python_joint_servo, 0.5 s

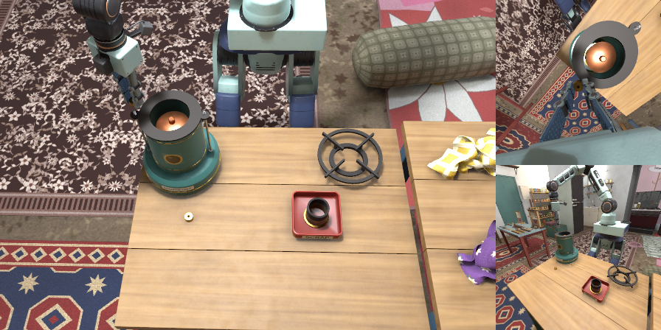R joints 92 32 62 107 -33 61 -164, 352 -315 294, -1 -1 -100, 54 84 -1, 20. Torso joints 388. Base. Camera 1042 11 1134, -51 -4 -86, -4 100 -3
arm.servo_j([1.602, 0.555, 1.080, 1.874, -0.572, 1.062, -2.863])
arm.gripper.move(0.020)
torso.move(0.388)
base.move(0.000, 0.000, 0.000)

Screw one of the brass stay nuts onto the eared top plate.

arm.servo_j([1.570, 0.577, 1.063, 1.849, -0.586, 1.069, -2.851])
arm.gripper.move(0.000)
